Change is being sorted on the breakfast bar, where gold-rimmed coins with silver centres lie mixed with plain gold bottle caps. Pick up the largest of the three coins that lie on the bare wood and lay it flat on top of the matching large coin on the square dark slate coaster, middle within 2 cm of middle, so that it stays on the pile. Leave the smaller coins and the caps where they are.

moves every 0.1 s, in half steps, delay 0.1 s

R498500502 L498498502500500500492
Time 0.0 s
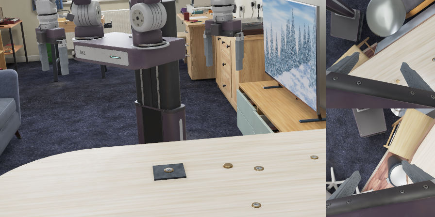C518 R399588657500600500571500429110e408494714 L543587631500600500571500429110e505485670

L501506486496492500500
L508520460492482502483
R500498502 L513534431488474503500
L518546409484468503491
L523552399484466503500
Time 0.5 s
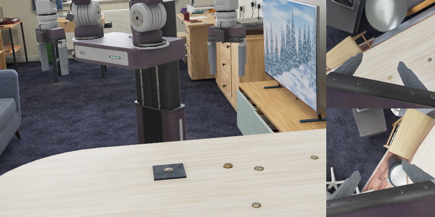C518 R399588657500600500571500429110e408494714 L545593621499600494580497441084e509489666

L523552399484468503490
L521552399482468503500
L519554399482466503491
L520556401482466501500
L522556401482466501490
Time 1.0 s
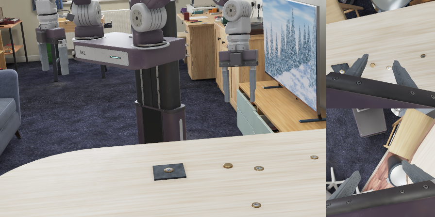C518 R399588657500600500571500429110e408494715 L550606596498598482594495466065e517504650

L520558401480466503500
L520562401480466503493
L520562409482466501500
L520562415482466501500
L515558429482466503500
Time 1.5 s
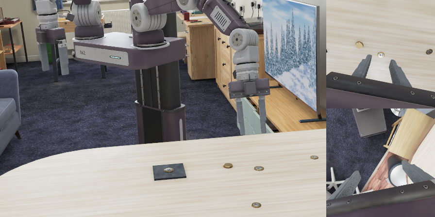C518 R399588656500600500571500429110e408494715 L555624567504594467600496500048e521528638

L512552448482466503500
L509538468484472501500
L505524484486478499500
L502512496492486500500
hold
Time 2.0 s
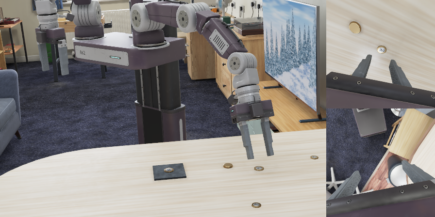C518 R399588657500600500571500429110e408494715 L558636556512590457597500525048e520544634

L500498502498500500500
hold
L500498504
hold
L498510504
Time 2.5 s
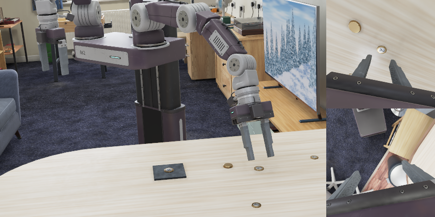C518 R399588657500600500571500429110e408494715 L558636556512589456596500526048e520545634

L496526504
L496532504
L496526502
L498518502
L498510504
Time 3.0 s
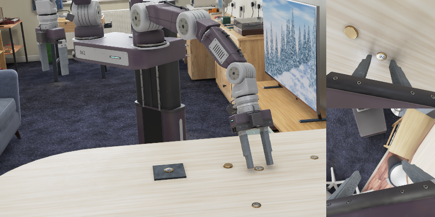C518 R399588657500600500571500429110e408494715 L557643556512589456597500526048e520550634

hold
L498500504
L498500504500500500460
L498502504500500500460
L498502502500500500460
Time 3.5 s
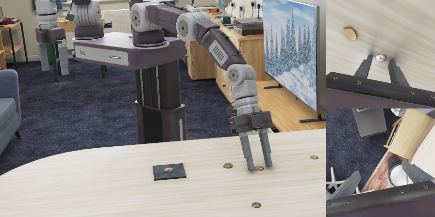C518 R399588657500600500571500429110e408494715 L557644556512589456597500526028e520552634

L498502502500500500490
L498502502500500500490
L498502502500500500490
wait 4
L492484504
L480466503
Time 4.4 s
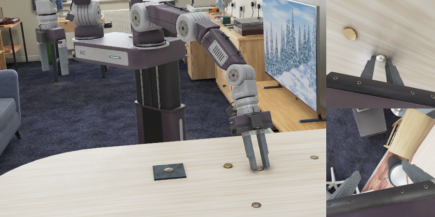C518 R399588657500600500571500429110e408494714 L557644556512589456597500526027e520552634

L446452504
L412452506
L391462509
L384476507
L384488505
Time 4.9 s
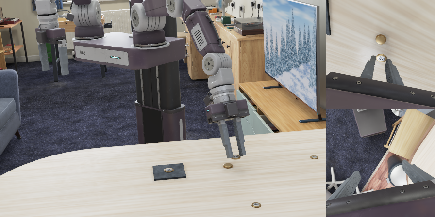C518 R399588657500600500571500429110e408494715 L538634557513589456596499526027e512532631

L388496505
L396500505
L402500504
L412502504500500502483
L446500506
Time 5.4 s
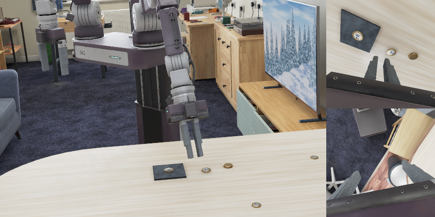C518 R399588656500600500571500429110e408494714 L510633558512589456597500526017e496523629

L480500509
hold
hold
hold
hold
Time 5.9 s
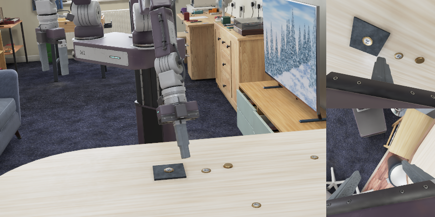C518 R399588657500600500571500429110e408494715 L505634559511589456597500526000e492523628

L514500503506500500540
L528504503510500502540
L530504503512500505540
L530504501514500505512
L538508500522500505500
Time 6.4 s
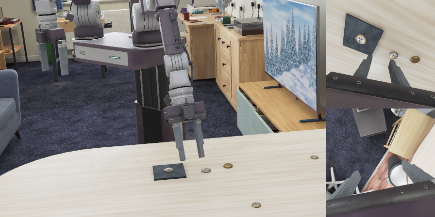C518 R399588656500600500571500429110e408494715 L511635559510592463596500526048e495525628

L546510502528500507500
L538510504524500507500
L524508505518500505500
L510502504510500502500
hold
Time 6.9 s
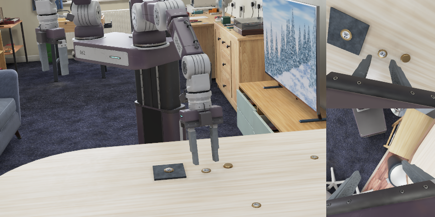C518 R399588656500600500571500429110e408494715 L520638558505598482597500526048e501541626

hold
hold
hold
L502498504
L502496506
hold
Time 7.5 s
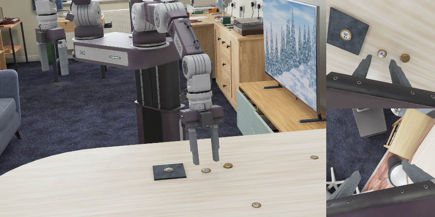C518 R399588657500600500571500429110e408494715 L520638558505598483597500526048e501542626

hold
hold
hold
L500514502
L500528502
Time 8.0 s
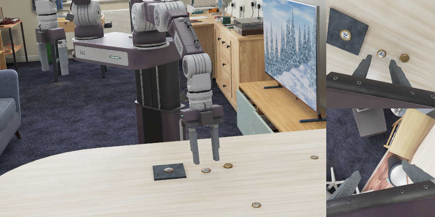C518 R399588657500600500571500429110e408494715 L520637559505598483597500526048e501542626

L500530502
L500522502
L500514502
L500506504
L498502504
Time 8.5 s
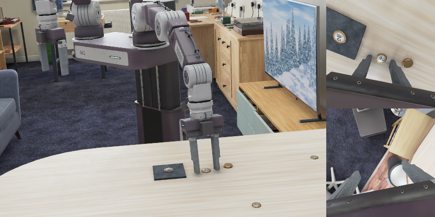C518 R399588656500600500571500429110e408494715 L520645558505598483597500526048e501549626

hold
hold
L500498504500500500460
L500498504500500500460
L500500504500500500460
hold
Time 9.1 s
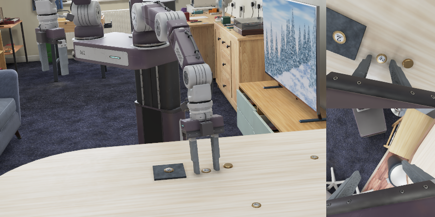C518 R399588656500600500571500429110e408494715 L520645558505598483597500526047e501549626

L500500504498500500490
L500500504500500500490
L500500504500500500490
hold
hold
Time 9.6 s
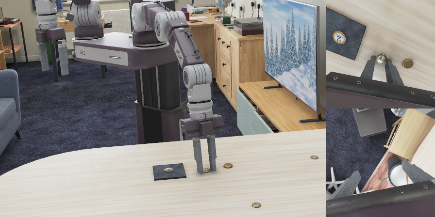C518 R399588657500600500571500429110e408494715 L520645558505598483597500526027e501549626

hold
hold
L498482504
L490462504
L460440504
L430436507
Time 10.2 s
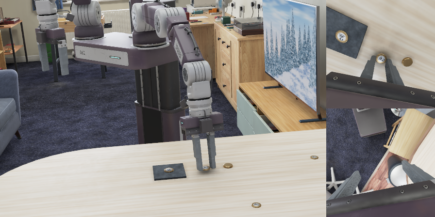C518 R399588656500600500571500429110e408494715 L519643558505598482597500526027e501545626

L416454508
L414480506
L426498505
L444504503
L464506504
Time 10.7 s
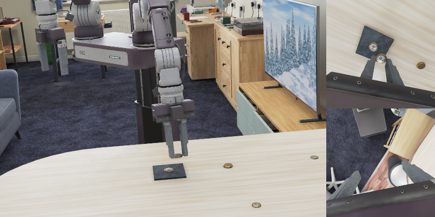C518 R399588657500600500571500429110e408494715 L499633559505598482596499526027e489531625

L478504505
L490502506
hold
hold
hold
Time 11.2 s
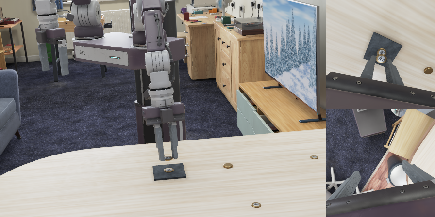C518 R399588657500600500571500429110e408494715 L493634560505598483597500526027e486531625

L500516502
L500532502
L500534500
L502526502
L502516504
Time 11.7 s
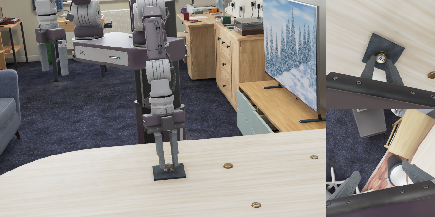C518 R399588656500600500571500429110e408494715 L493641560505598483597500526027e486536624

L500506504
hold
hold
L500498502
hold
hold
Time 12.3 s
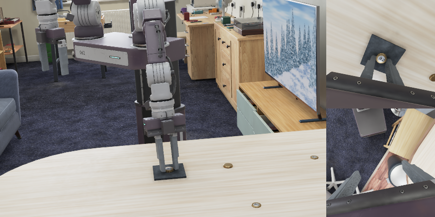C518 R399588657500600500571500429110e408494715 L493642560505598483597500526027e487538624

L500496504500500500510
L500496504500500500507
hold
hold
L500496502
L500482502
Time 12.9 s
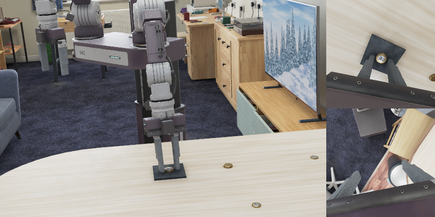C518 R399588657500600500571500429110e408494715 L493642560505598483597500526034e487538624

L500462504500500500514
L500434508
L497414512500500500540
L495416514500500500540
L495430514500500500538
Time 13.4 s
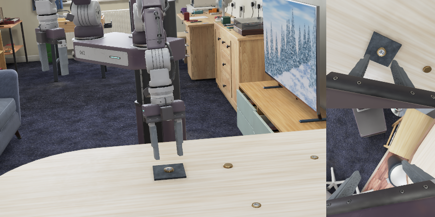C518 R399588656500600500571500429110e408494715 L493630560505598482597500526072e486528626

L500460510
L500486506
hold
hold
hold
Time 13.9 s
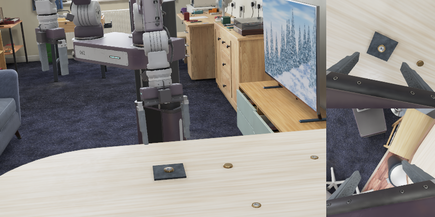C518 R399588657500600500571500429110e408494714 L493621562505598482597500526110e486521629

hold
hold
hold
hold
hold
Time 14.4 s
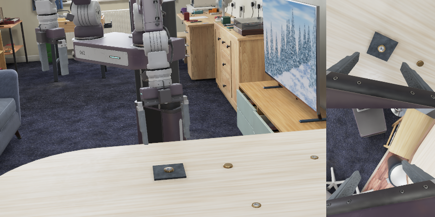C518 R399588657500600500571500429110e408494715 L493621562505598483597500526110e486521629

hold
hold
hold
hold
hold
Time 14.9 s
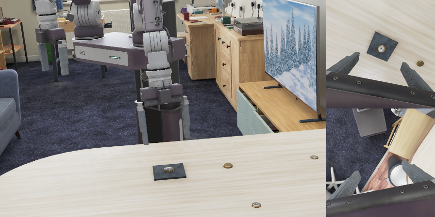C518 R399588656500600500571500429110e408494715 L493621562505598483597500526110e486521629

hold
hold
hold
hold
hold
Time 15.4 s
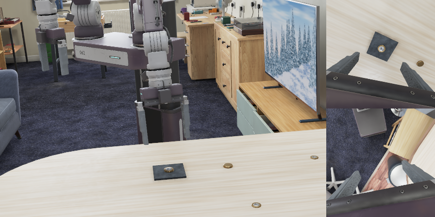C518 R399588657500600500571500429110e408494715 L493621562505598483597500526110e486521629

done
